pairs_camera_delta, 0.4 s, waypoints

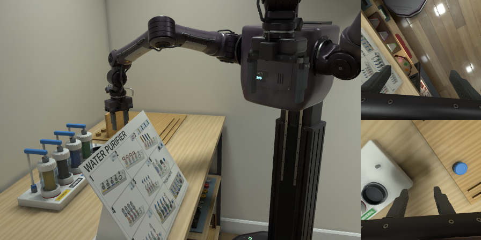R -256 25 1437, 2 95 31, 74 -22 64, 47. L 211 -62 755, 2 95 32, 68 22 -70, 110. Base. Camera 1363, -2 -95 -32

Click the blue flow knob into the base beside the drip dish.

R: position x=+52 y=-7 z=+73 rotation rx=+0.0 ry=-13.3 rz=-4.9 | L: position x=+0 y=+0 z=+0 | base forward=+0 left=+0 turn_left=+0.0
